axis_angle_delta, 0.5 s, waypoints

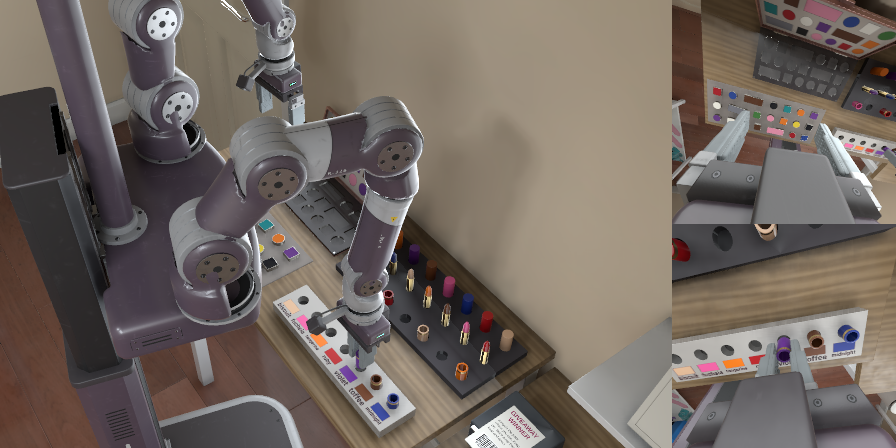R 293 -199 63, -1 0 -100, 27 -96 0, 20. L 294 275 254, 1 0 -100, 35 -94 0, 94. Base. Camera -28 -1000 1260, 23 67 -71, 94 -33 -1

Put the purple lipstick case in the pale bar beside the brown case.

right position: -0.2 0.1 -1.4; rotation: 0.15 0.63 0.76 0.5; gripper: 1.2
left position: 0.0 0.0 0.0; rotation: 0.41 -0.38 0.83 0.3
base: 0.0 0.0 0.0
